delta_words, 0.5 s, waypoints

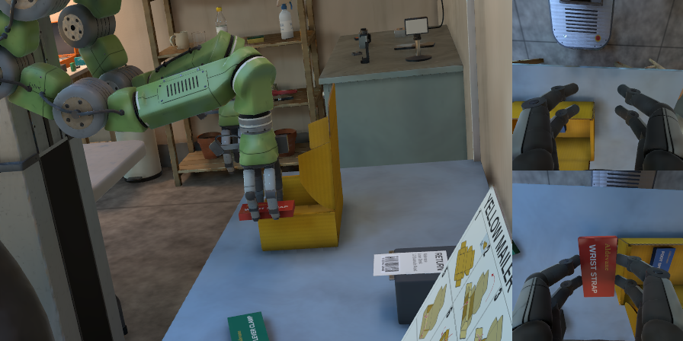R -44 480 1268, 0 100 0, 13 0 99, 45, tips 18 -30 146, 18 32 146, -18 32 146, -18 -30 146. L -97 481 1581, 0 100 0, 17 0 98, 57, tips 18 36 146, 18 -36 146, -18 -36 146, -18 36 146. Base. Camera 594, -4 30 95, 99 13 0

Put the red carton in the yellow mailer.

R right 46 down 15 away 146 cw 2 close 15t500516495i500476493m500477494r500523493 L right 0 tipaway 0 open 1i500500500r500500500 B500500500
